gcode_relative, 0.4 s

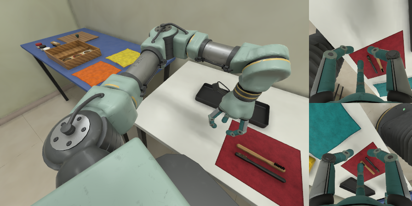R 472 -234 150, 0 0 -100, -57 82 0, 40, tips 0 -28 147, 24 14 146, -24 14 146. L 426 112 116, 0 0 -100, 95 31 0, 40, tips 0 28 146, 24 -14 147, -24 -14 146. Base. Head 52 46. Camera 76 63 499, 42 55 -72, 79 -61 0

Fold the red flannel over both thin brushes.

T1 G91 G1 X0.0 Y0.1 Z0.0 A0.0 B0.0 C0.0 S39.9
T2 G91 G1 X0.0 Y0.0 Z0.0 A0.0 B0.0 C0.0 S39.5
M100 (base) -15.8 -7.4 10.0
